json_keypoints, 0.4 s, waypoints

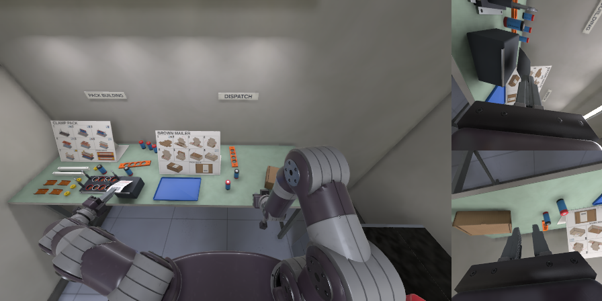R 400 -161 181, 67 -1 -75, 0 100 -1, 25. L 451 608 132, 96 -26 -14, 14 0 99, 0. Base. Camera 24 3 845, 72 0 -69, 1 -100 0
{"right": {"points": [320.4, -160.2, 270.5, 400.2, -183.8, 181.1, 400.3, -138.3, 180.7]}, "left": {"points": [336.2, 639.5, 148.5, 452.2, 608.0, 142.1, 449.3, 608.0, 122.0]}, "base": [0.0, 0.0, 0.000]}

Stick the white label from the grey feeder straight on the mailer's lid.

{"right": {"points": [320.2, -160.1, 270.6, 400.1, -183.7, 181.2, 400.2, -138.2, 180.9]}, "left": {"points": [308.7, 610.0, 197.5, 428.0, 595.8, 189.9, 425.0, 595.2, 170.1]}, "base": [-0.1, -0.1, 0.000]}
